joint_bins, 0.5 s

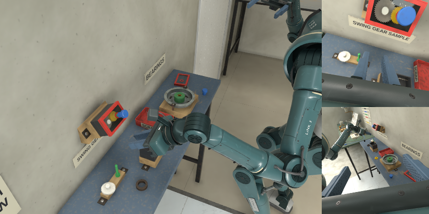R joints 41 33 -11 137 -84 73 -8, 328 -49 1146, 14 96 -25, 99 -13 8, 110. L joints -18 43 59 103 -120 68 -13, 369 659 955, 80 24 -55, 31 -95 2, 26. Torso joints 351. Camera -31 1033 1530, 49 -60 -64, -78 -63 0

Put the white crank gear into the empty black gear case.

128 128 128 128 128 128 128 255 151 156 87 54 95 110 153 61 128
